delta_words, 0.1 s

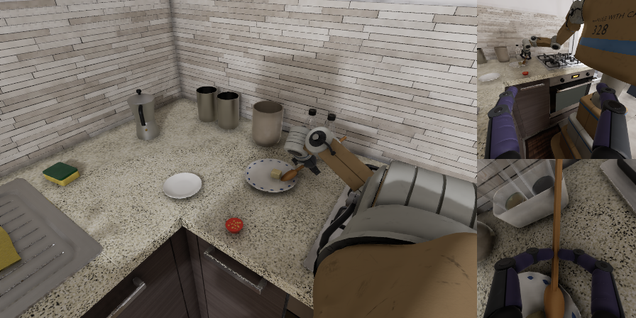R 240 536 722, 34 74 58, 56 33 -76, 5, tips 0 -12 129, 0 9 130. L -310 355 36, 88 13 46, 47 -7 -88, 126, tips 0 75 146, 0 -74 147. Camera 566, 0 58 81, 100 0 0

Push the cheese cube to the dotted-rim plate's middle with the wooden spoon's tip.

R right 4 up 7 near 1 tipaway 1 cw 2 tipright 2 close 5t500507496i500488493 L right 0 tipaway 0
